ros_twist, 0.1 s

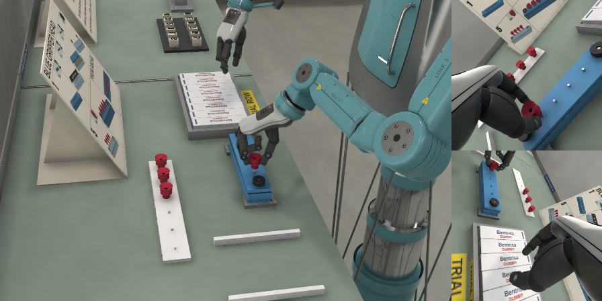R 356 -329 132, 0 0 -100, 67 74 0, 20, tips 15 22 124, 16 71 125, 6 43 74. L 366 15 77, 0 0 -100, -99 17 0, 9, tips 15 -30 124, 16 -64 125, 7 -45 63. Base. Camera 645 1084 805, -17 -82 -54, -98 18 3

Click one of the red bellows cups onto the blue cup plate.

right_twist: {linear: {x: 0.000, y: 0.000, z: 0.000}, angular: {x: 0.00, y: 0.00, z: 0.00}}
right_gripper: {position: 0.020}
right_thumb: {thumb_x: 0.000, thumb_y: 0.000, thumb_z: 0.000}
right_index: {index_x: 0.000, index_y: 0.000, index_z: 0.000}
right_middle: {middle_x: 0.000, middle_y: 0.000, middle_z: 0.000}
left_twist: {linear: {x: 0.006, y: 0.001, z: -0.019}, angular: {x: 0.00, y: 0.00, z: 0.00}}
left_gripper: {position: 0.000}
left_thumb: {thumb_x: 0.000, thumb_y: 0.000, thumb_z: 0.000}
left_index: {index_x: 0.000, index_y: 0.000, index_z: 0.000}
left_middle: {middle_x: 0.000, middle_y: 0.000, middle_z: 0.000}
cmd_vel: {linear: {x: 0.000, y: 0.000}, angular: {z: 0.00}}
